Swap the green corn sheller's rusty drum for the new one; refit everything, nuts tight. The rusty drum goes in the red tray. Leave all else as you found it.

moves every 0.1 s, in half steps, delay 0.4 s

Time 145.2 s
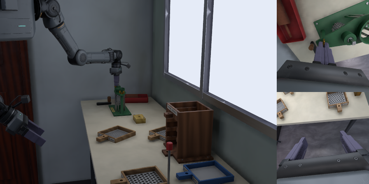C514 R408606511570567525534499406094e287540502 L460613773500600500469500405004e407553700

hold
hold
L500500500500506500520
hold
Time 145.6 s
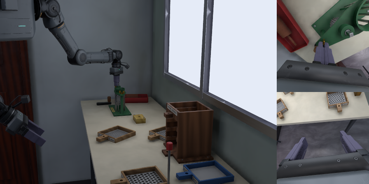C514 R408606511570567525534499406094e287540502 L460613773500600500436500423004e406553701

hold
L500500500500506500500
hold
hold
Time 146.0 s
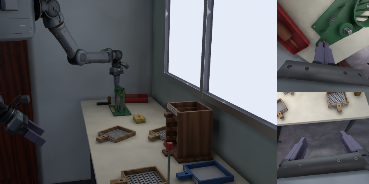C514 R408606511570567525534499406094e287540502 L460613773500600500435500424007e406553701

hold
hold
L500484500500500500522
L497468500501498498500
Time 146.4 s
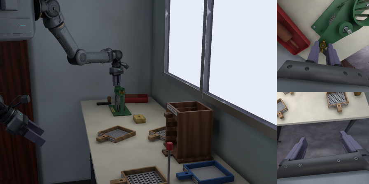C514 R408606511570567525534499406094e287540502 L460613773500600500433500426024e406553701

L492464504505490494500
L481472509505482489500
L467490511508474486500
L459508515509470484500
L455524514507468483500
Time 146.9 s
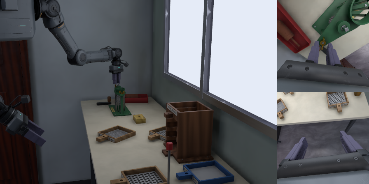C514 R408606511570567525534499406094e287540502 L459607774503600502436503423024e405554699

L455530514506468485500
L455534514503466485500
L453536513501466486500e488512476
L452538512499466484500e491510481
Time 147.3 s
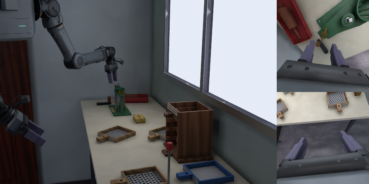C514 R408606511570567524534499406094e287540502 L451608777513599509455514412046e401559692

L449540512496468485500
L450542511492468484500
L452542512490468483500
L452542512487470483500
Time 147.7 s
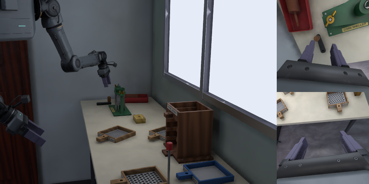C514 R408606511570567525534499406094e287540502 L441616780522597514481518404046e398562687

L452542512486472482500
L457540511487476481500
L464540508489478482500
L476536505491486489500
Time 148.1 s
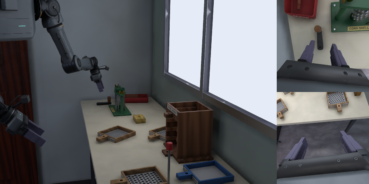C514 R408606511570567525534499406094e287540502 L430625782531594513506511401046e401561686

L489530505496494495500
L496516505
hold
hold
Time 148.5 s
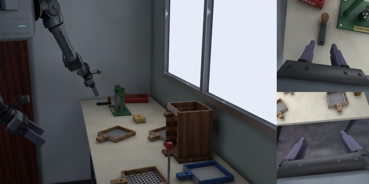C514 R408606511570567525534499406094e287540502 L422634784541591510523500403046e403558692

hold
L504512501
L512526504
L521544505500502500500
L524554508
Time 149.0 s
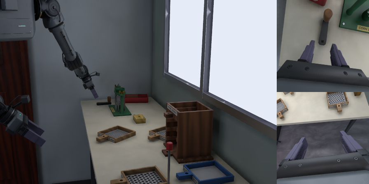C514 R408606511570567525534499406094e287540502 L421636785541590510523500403046e402558693

L520546507
L514530505500500500460
L509518501500500500460
L504508501500500500460
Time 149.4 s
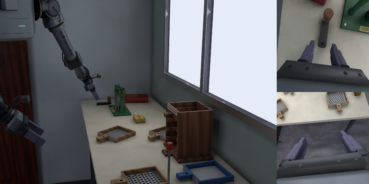C514 R408606511570567525534499406094e287540502 L425643785542590509523500403046e400556699

hold
L500500500
L498500499500500500465
hold
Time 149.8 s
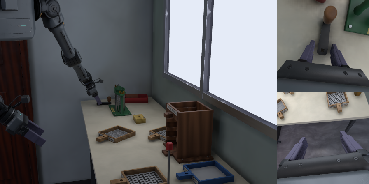C514 R408606511570567525534499406094e287540502 L428650786542590509522500403046e398554704

hold
hold
hold
hold
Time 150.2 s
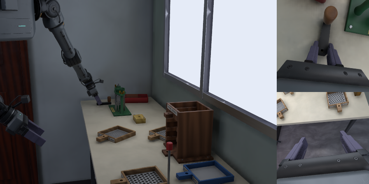C514 R408606511570567525534499406094e287540502 L428650786542590509522500403028e398554703

L501484498
L502464501500500503500
L504436505509500509500
L508410506517502515500
L522398504521504518500e509528430
L532398504523504519500
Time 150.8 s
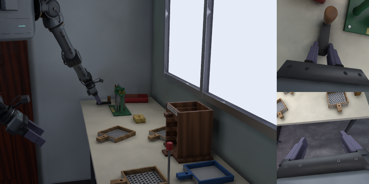C514 R408606511570567524534499406094e287540502 L428646786541591510522500403028e400555700

L542400501521504515500
L552404493516506512500
L561412480510508507500
L567422470503510502500
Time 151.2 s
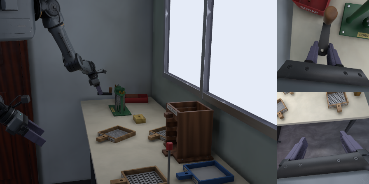C514 R408606511570567524534499406094e287541502 L431625787529593523519518404028e402561686

L572434456496512495500
L574444443488514489500
L574462430479516487500
L569478422473516486500
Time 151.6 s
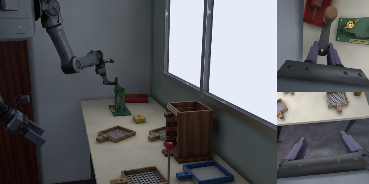C514 R408606511570567524534499406094e287540502 L444605783525592529513527404028e400563682

L558496421473516486500
L544512426475514487500
L528524448484508491500
L513524475494504495500
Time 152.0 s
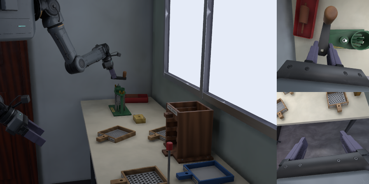C514 R408606511570567524534499406094e287540502 L460596768536592513503513401028e410561677

L501516491
L500506497
hold
hold
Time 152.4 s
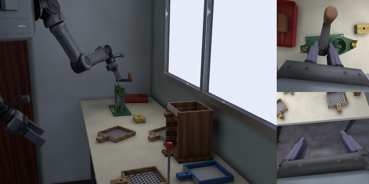C514 R408606511570567524534499406094e287540502 L467600756542591499497500400028e417558671

L502502501
L502506501499498502500
L502508501
L500510500
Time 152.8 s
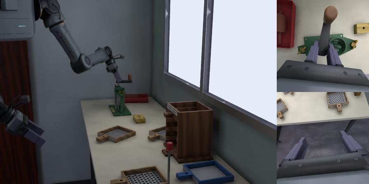C514 R408606511570567525534499406094e287540502 L467601756543590499497500400028e417559671

L500512500
L500514500
L500514497
hold
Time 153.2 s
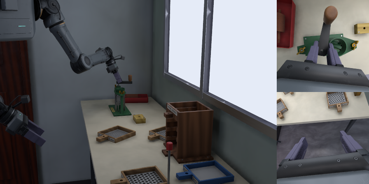C514 R408606511570567525534499406094e287540502 L467603756542591498497499400028e416559671

L500506497
hold
L500506497
L500514497
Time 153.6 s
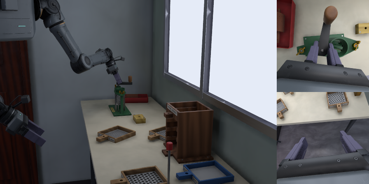C514 R408606511570567525534499406094e287540502 L467604756542591499497500400028e417559671

L500524497
L500524497
L500518497
hold
L500514497
hold
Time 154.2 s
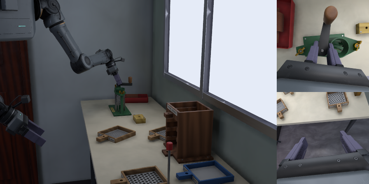C514 R408606511570567525534499406094e287540502 L467607756542591499497500400028e417559671

hold
L500508497
L500504497499500502519
L500502497
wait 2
L498500499
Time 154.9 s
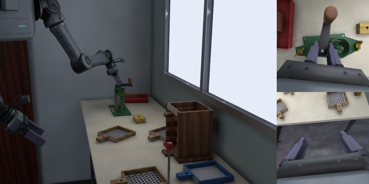C514 R408606512570567525534499406094e287541502 L467607756542591499497500400028e417559671

hold
hold
hold
L493486500
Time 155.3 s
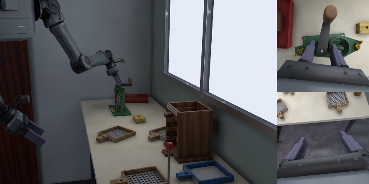C514 R408606511570567525534499406094e287540502 L467607756542591498497499400047e417559671

L484468498502500501500
L467450484506498502500
L453442466510498503500
L443448449515498503500e459522430
L443456443519496504500e451520422
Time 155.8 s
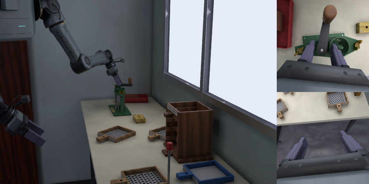C514 R408606511570567525534499406094e287540502 L466605756542591498497499400047e416559670

L455468453515496503500e453514439
L472478470509498501500e464508464
L488488489504500501500e482504484
L498498496
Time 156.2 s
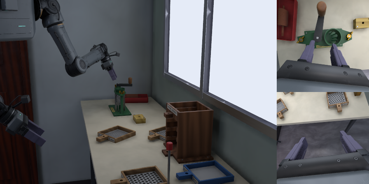C514 R408606511570567525534499406094e287541502 L455593748540591508499509400047e407564656

hold
hold
hold
hold
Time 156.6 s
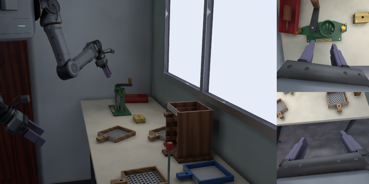C514 R408606511570567525534499406094e287540502 L450589742538591515500516401047e402565652

hold
hold
hold
hold
